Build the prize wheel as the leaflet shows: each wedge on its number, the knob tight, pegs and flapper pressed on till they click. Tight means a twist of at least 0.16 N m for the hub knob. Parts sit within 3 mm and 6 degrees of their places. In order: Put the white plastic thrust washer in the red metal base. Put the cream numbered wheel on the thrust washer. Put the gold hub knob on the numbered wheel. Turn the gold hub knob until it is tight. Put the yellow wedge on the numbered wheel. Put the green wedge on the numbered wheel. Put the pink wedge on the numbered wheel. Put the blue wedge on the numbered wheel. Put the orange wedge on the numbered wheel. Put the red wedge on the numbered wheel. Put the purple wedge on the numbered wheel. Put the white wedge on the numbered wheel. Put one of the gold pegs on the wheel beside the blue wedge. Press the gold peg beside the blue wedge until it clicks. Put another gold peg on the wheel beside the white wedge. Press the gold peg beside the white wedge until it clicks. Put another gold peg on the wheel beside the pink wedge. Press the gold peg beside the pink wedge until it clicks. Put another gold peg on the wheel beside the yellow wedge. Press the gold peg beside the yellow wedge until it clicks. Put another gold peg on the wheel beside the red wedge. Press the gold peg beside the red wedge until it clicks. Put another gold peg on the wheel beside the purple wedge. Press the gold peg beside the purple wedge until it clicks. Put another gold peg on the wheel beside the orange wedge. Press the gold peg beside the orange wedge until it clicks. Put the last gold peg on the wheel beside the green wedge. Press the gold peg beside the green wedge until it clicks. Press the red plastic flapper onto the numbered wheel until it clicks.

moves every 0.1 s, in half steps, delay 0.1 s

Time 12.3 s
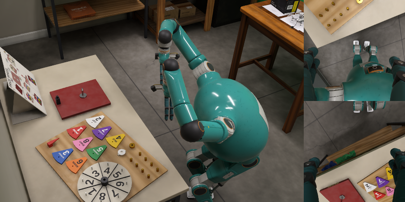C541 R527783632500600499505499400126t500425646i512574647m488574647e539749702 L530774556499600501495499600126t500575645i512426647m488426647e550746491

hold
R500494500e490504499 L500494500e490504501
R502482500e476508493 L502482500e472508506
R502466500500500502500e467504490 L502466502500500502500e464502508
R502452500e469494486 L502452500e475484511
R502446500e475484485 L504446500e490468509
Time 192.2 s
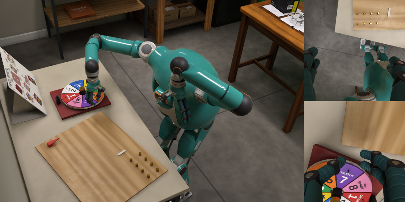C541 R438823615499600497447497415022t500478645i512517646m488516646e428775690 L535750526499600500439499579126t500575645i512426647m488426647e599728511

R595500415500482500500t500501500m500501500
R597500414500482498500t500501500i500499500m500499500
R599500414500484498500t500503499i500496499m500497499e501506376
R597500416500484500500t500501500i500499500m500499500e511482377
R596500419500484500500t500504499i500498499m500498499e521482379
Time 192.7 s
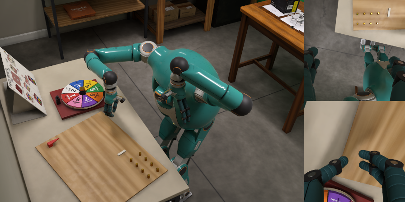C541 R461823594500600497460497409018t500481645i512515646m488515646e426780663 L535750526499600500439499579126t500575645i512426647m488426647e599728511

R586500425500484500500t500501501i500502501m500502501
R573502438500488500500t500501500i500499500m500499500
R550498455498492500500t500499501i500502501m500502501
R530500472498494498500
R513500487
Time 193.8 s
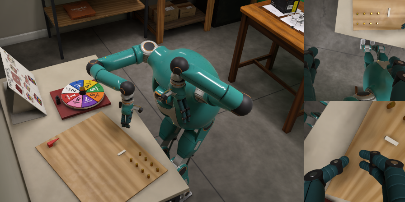C541 R481823577500600498471498404018t500481646i512517647m488517647e434778634 L535750526499600500439499579126t500575645i512426647m488426647e599728511

B503516500
B504523499
B505528499
B505531500
B505533500
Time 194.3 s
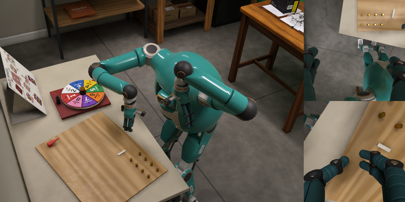C541 R485823569500600498471498404018t500481646i512517647m488517647e438778626 L540750517499600500439499579126t500575645i512426647m488426647e603728503

B505535500
B505534499
B505532499
B505528500
B504523500
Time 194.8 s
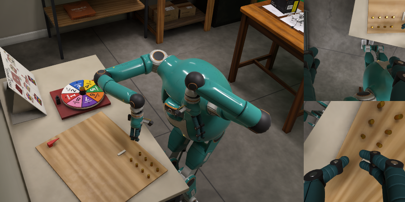C541 R495823551500600498471498404018t500481646i512517647m488517647e449778608 L549750500499600500439499579126t500575645i512426647m488426647e614728484

B503517500
B502511500
hold
hold
hold
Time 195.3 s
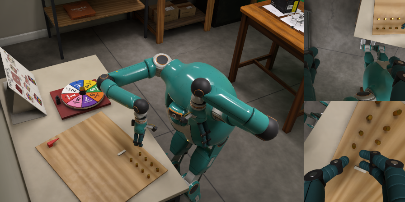C541 R498823545500600498471498404018t500481646i512517647m488517647e451778603 L553750493499600500439499579126t500575645i512426647m488426647e616728480

hold
hold
hold
hold
hold
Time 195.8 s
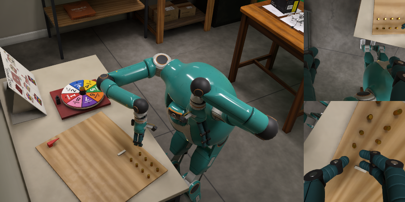C541 R498823545500600498471498404018t500481646i512517647m488517647e451778603 L552750494499600500439499579126t500575645i512426647m488426647e616728480

R500510500
R500522500
R500540500
R500550498
R500544500
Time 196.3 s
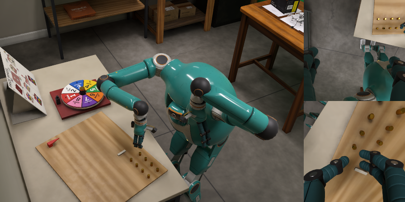C541 R498829545500600498471498404018t500481646i512517647m488517647e451782604 L552750494499600500439499579126t500575645i512426647m488426647e616728480

R500528500
R500514500
hold
R500500500
hold
R500502500
R500510502
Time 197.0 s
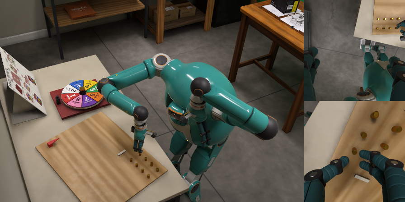C541 R498834545500600498471498404018t500481646i512517647m488517647e451785604 L552750494499600500439499579126t500575645i512426647m488426647e616728480

R500520504498502502500
R500536502
R498546502
R500542502
R500528500
